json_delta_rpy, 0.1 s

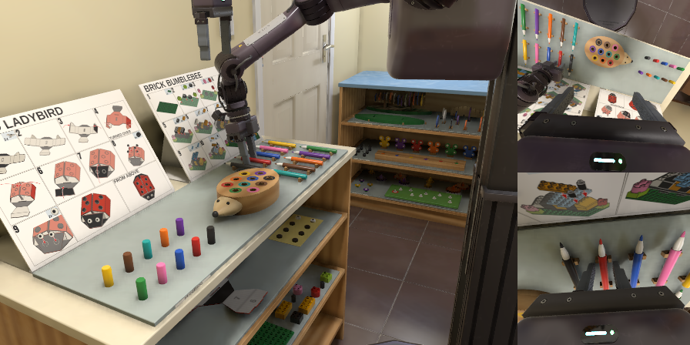R 527 -256 25, -22 5 -97, -20 -98 0, 32. L 512 -19 364, 0 0 -100, 0 100 0, 110. Base. Camera 108 920 468, 30 -88 -36, -95 -30 -3

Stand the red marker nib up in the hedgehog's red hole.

{"right": {"grip": 0.00}}
